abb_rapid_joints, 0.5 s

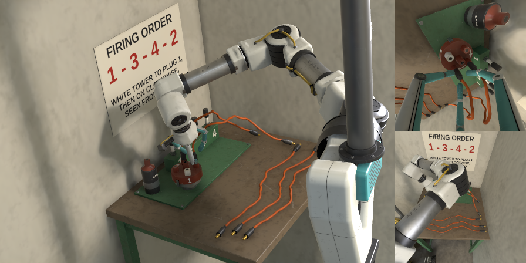R joints 110 48 -117 92 -110 91 -77, 601 -391 123, 17 -53 -83, 45 -71 54, 33, tips 0 -23 200, 19 12 199, -20 11 199. Torso joints 356. Base. Camera -255 1058 1125, 44 -76 -48, -89 -43 -13
MoveAbsJ [109.8,47.8,-116.7,91.5,-109.7,90.5,-77.1], vmax, fine, tool0;
g_MoveTo 33.1;
Set_thumb [0.0,-23.3,199.9];
Set_index [19.4,11.8,198.9];
Set_middle [-20.0,11.0,199.0];
Set_torso [356.3];
Set_base [0.0,0.0,0.0];

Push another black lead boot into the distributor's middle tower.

MoveAbsJ [113.1,48.7,-114.8,94.8,-104.9,92.2,-74.7], vmax, fine, tool0;
g_MoveTo 33.2;
Set_thumb [0.0,-23.2,199.9];
Set_index [19.8,11.9,199.0];
Set_middle [-20.5,10.9,199.0];
Set_base [-0.1,-0.2,0.0];
